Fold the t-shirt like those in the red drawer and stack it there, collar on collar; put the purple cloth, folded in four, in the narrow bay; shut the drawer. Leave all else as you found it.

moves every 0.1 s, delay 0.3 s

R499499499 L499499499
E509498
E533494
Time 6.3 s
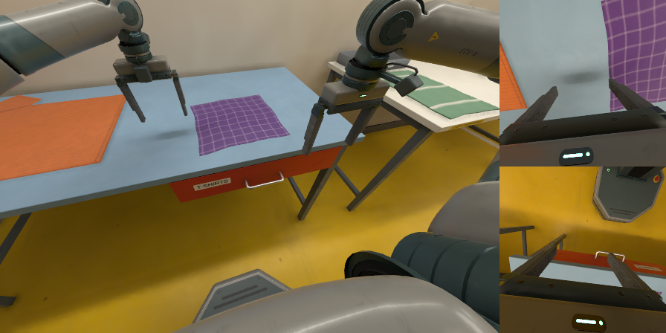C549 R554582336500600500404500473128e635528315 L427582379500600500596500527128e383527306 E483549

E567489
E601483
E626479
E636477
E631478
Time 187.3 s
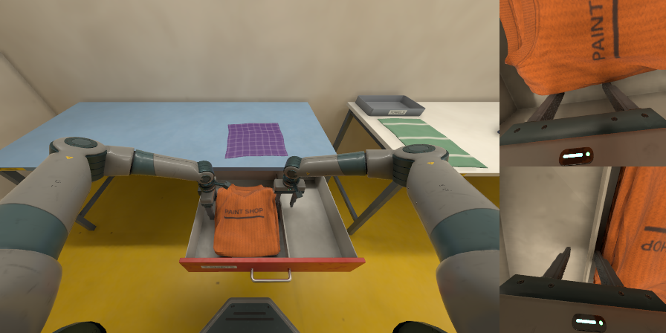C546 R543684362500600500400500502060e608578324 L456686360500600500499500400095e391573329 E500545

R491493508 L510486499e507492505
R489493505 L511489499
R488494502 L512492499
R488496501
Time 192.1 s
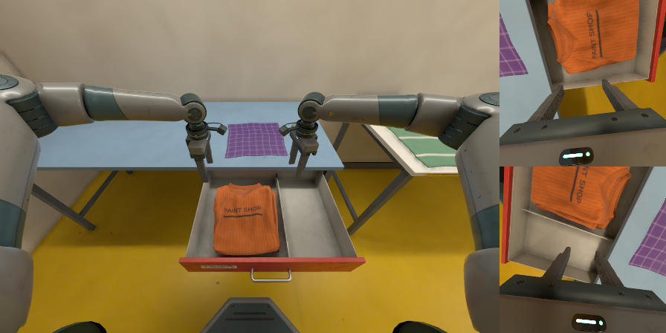C546 R546626368500600500486500599060e617545321 L458625367500600500499500400095e386538326 E500545

hold
hold
hold
hold
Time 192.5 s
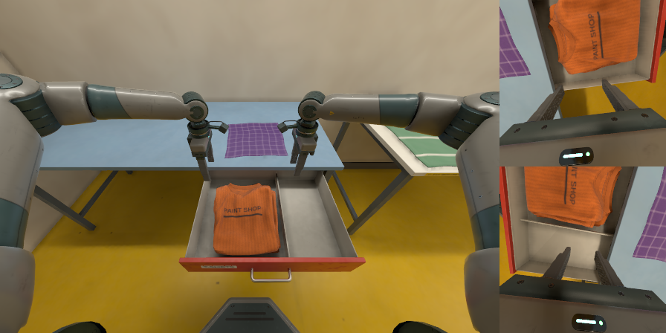C546 R546625368500600500500500600060e616545321 L459625368500600500499500400095e387537327 E500545

L500499499 B502500500
B509498500
R500499499 B518496500
B528493500
B537491500
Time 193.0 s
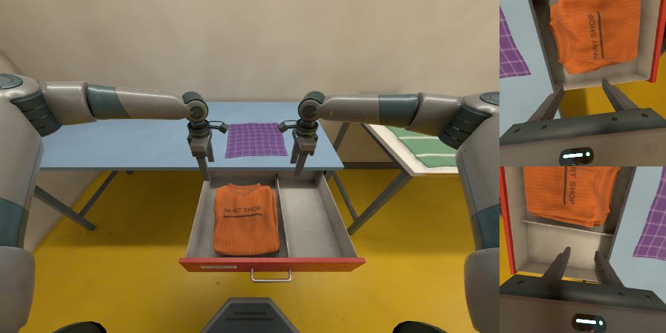C545 R547625369500600500500500600060e616545321 L459625369500600500499500400095e387538327 E500545

L501500501 B544489500
B548489500
B550488500
B550488500
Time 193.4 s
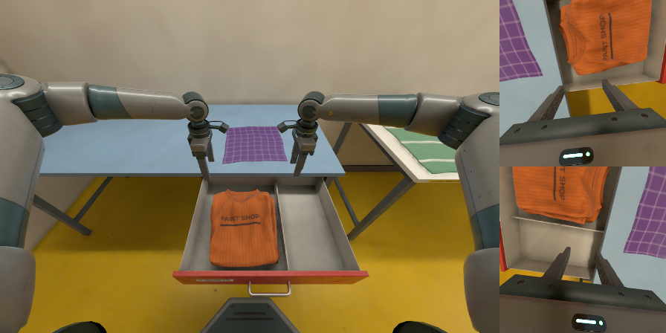C545 R547625369500600500500500600060e616545319 L459625369500600500499500400095e387538326 E500545

B549488500
B545489500
B540491500
B532493500
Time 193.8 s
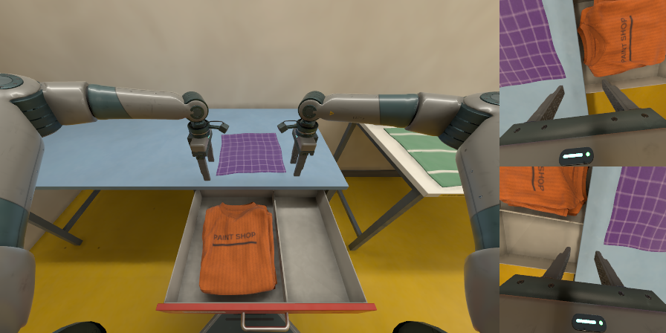C546 R546625368500600500500500600060e616545318 L459625369500600500499500400095e386537325 E500545

B523495500
B513496500
hold
hold
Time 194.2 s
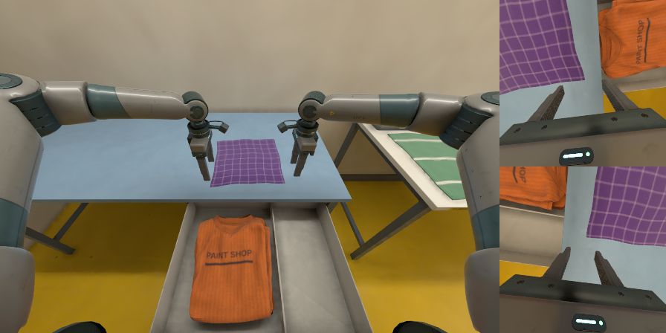C546 R546625368500600500500500600060e616544318 L459625368500600500499500400095e386537325 E500545

hold
hold
hold
hold
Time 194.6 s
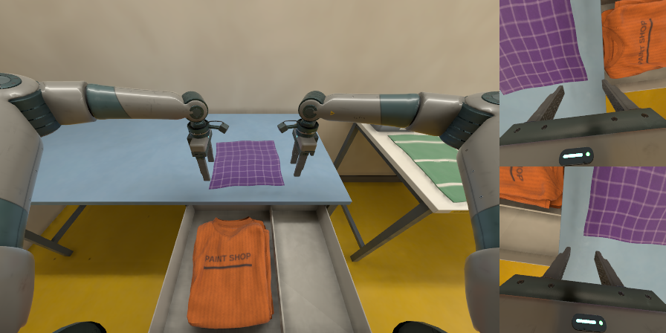C546 R547625368500600500500500600060e617545321 L459625368500600500499500400095e387537327 E500545

hold
hold
hold
hold
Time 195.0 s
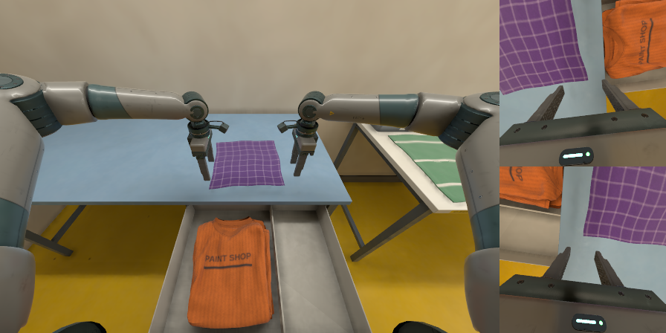C546 R546625368500600500500500600060e616545321 L459625369500600500499500400095e387537327 E500545

hold
R496499507500500500480 L500499506500500500460
R491500516 L500500514500500500460
R484501529500499500500 L501501526500499500460
R480503539 L501504535500499500478
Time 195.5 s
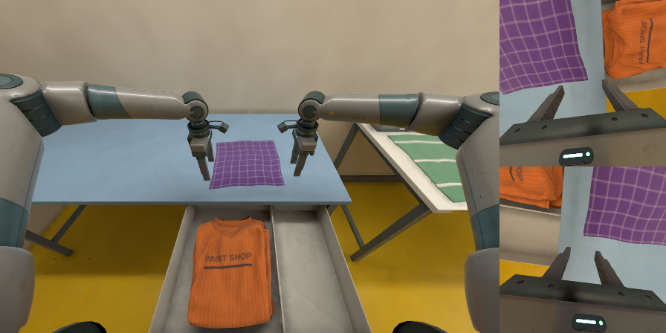C546 R547625368500600500500500600060e617545321 L459625369500600500499500400095e387537327 E500545

R478506546 L501507541
R478509548501499500500 L500510544501498500500e527512515
R479512549501498500500 L500512545
R482515549 L500515546501498500500
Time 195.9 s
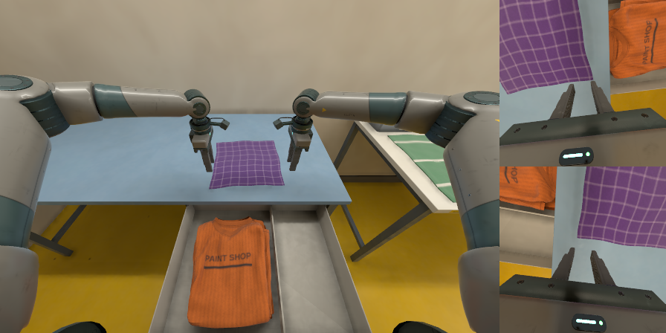C546 R543626376500600500500500600040e610546325 L459625375500600499500499400040e390539329 E500545

R486518549 L500519546501498500500
R491523548501499500500 L500522546
R495527543 L500527541
R498529535 L500529534
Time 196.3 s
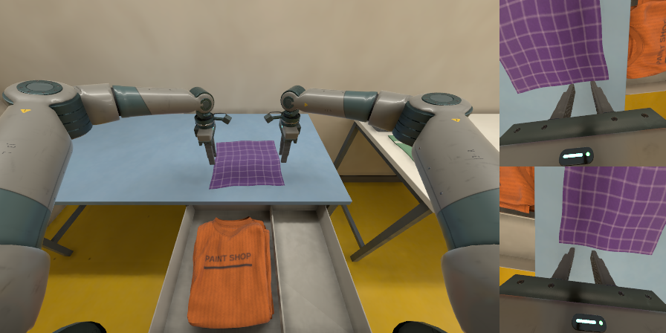C546 R537629391500600499498501600040e597549331 L460629389500600499501499400040e398543333 E500545

R499526526 L500526525
R500521517 L500521517
R500513509 L500513510
hold
